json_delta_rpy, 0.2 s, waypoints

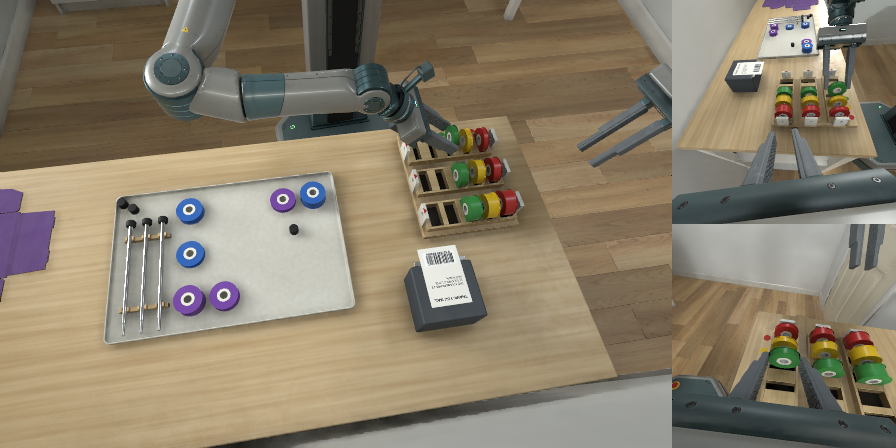R 524 106 67, 4 75 -66, 100 -6 0, 54. L 682 314 166, 9 -66 -74, -99 -12 0, 28. Base. Camera 1021 -265 786, -42 10 -90, 20 98 2

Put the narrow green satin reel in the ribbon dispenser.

{"right": {"position": {"x": 0.2, "y": 0.2, "z": -7.6}, "rotation": {"roll": 0.0, "pitch": 0.1, "yaw": 0.0}, "grip": 0.34}, "left": {"position": {"x": 0.1, "y": 0.0, "z": 0.0}}}
